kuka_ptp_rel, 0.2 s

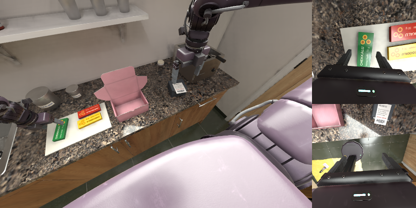R joints -4 135 20 121 -73 44 138, 385 -312 334, 0 0 -100, 0 -100 0, 110. L joints 100 49 -123 72 -56 11 -74, 608 377 79, 20 -4 -98, -17 -98 0, 76. Torso joints 839. Base. Camera 121 -32 630, 52 -27 -81, -45 -89 0

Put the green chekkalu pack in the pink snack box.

R: PTP_REL {A1 0.03, A2 0.01, A3 0.06, A4 0.07, A5 -0.01, A6 0.01, A7 0.09}
L: PTP_REL {A1 -3.92, A2 -1.14, A3 -0.11, A4 -2.06, A5 3.35, A6 -0.78, A7 -0.07}
